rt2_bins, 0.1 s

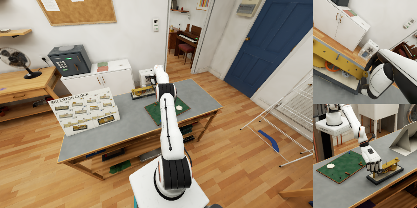R 852 -350 85, 0 -1 -100, 97 -23 0, 13, tips 24 42 155, 25 91 157, 9 62 106, -14 57 94, -31 55 85. Camera 12 113 783, 60 -36 -72, -52 -86 0

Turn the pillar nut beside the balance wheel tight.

0 128 128 128 128 128 128 232 128 128 128 128 128 128 128 128 128 128 128 128 128 128 128
